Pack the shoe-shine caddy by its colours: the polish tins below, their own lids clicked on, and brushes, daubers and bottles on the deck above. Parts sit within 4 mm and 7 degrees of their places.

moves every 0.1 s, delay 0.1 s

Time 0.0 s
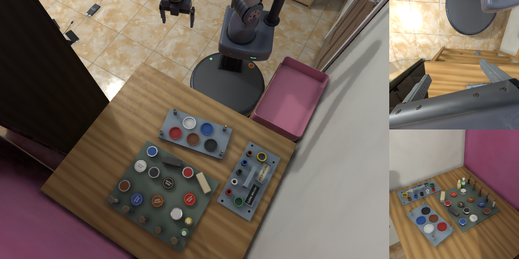C570 R485707447500600500598500480110e559630482

hold
B504500497
B515500489
B529500478
B542499469
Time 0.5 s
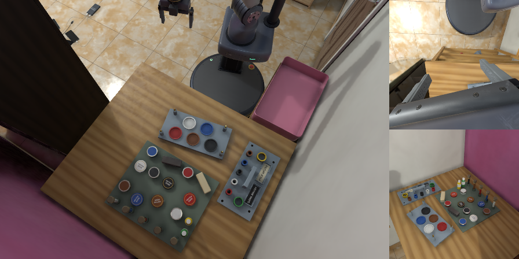C570 R483707444500600500597500477110e557630476

B552499462
B557499458
B559499456
B556498458
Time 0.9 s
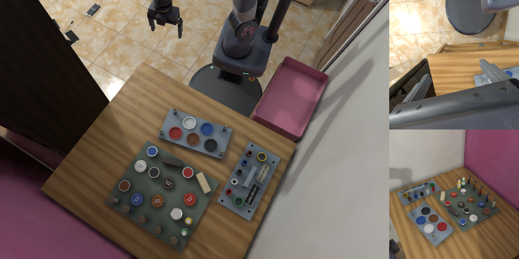C570 R472707433500600500594500466110e551630460

B550498462
B540499469
B529500478
B514500489
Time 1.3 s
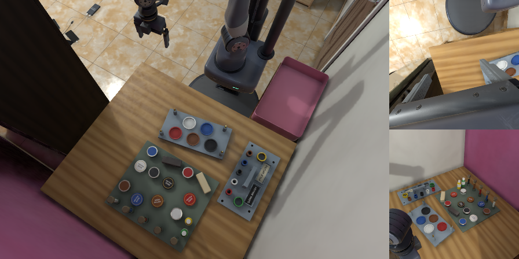C570 R460708423501600500590500456110e541630440

hold
hold
hold
hold
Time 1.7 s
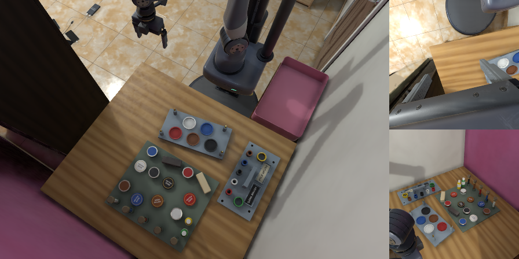C570 R459707423501600500589500455110e539630438

hold
hold
R500500498500500500460
R500500489500500500460
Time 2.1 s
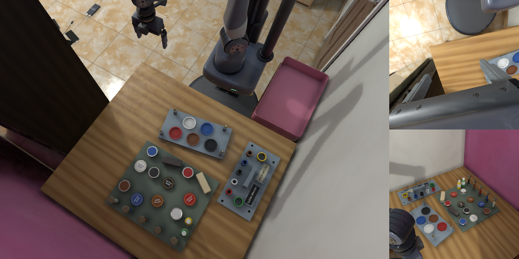C570 R459708423501600500589500455110e539630437

R499502478500500500461
R499509465
R499516456
R499520451
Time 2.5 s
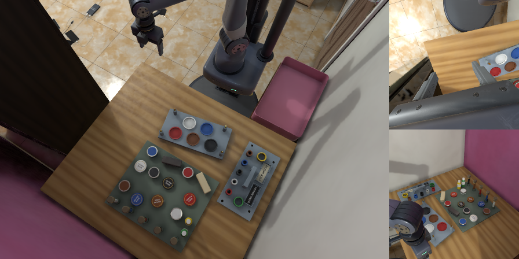C570 R459710411501600501589500455074e537630436

R498522451
R499524452
R499525453
R499525452
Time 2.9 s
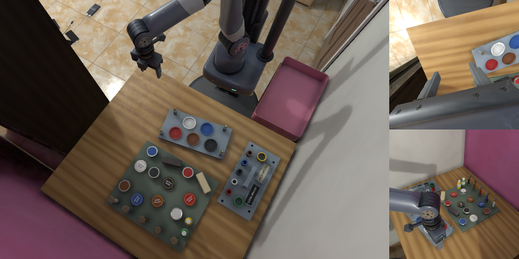C570 R458722388501600501589500455066e525633426

R499525451
R499525453
R499525454
R499526454
